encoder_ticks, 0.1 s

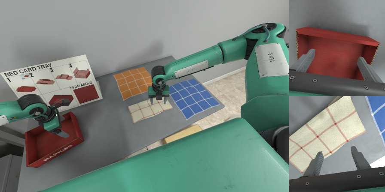R joints 96 47 -121 118 -97 69 -88, 464 -230 947, -6 -7 -100, -34 -94 8, 65. L joints 97 58 -123 117 -99 64 -15, 481 300 943, 0 -1 -100, -97 -25 0, 100. Torso joints 735. Base. Head -19 53. Camera 124 -23 1518, 57 -20 -80, -32 -95 0
3145,2579,669,3396,946,2837,1043,65,3155,2708,653,3384,916,2781,1873,100,735,0,0,2048,1833,2647

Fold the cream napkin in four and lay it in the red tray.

3137,2577,660,3439,871,2815,1037,67,3109,2681,648,3360,882,2750,1894,100,735,0,0,2048,1831,2647
